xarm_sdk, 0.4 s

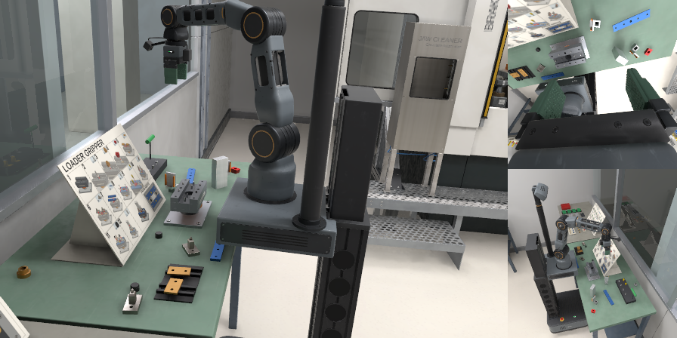R 412 -198 1275, 0 0 -100, 0 -100 0, 94. Base. Camera -30 1227 1516, 11 -93 -34, -99 -14 6
arm.set_servo_cartesian([411.7, -197.6, 1275.3, 179.9, 0.2, 0.0])
arm.set_gripper_position(850)
base.move(0.0, 0.0, 0.0)

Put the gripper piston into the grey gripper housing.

arm.set_servo_cartesian([410.2, -198.0, 1275.8, 180.0, 0.0, 0.0])
base.move(-0.4, -0.1, 4.9)
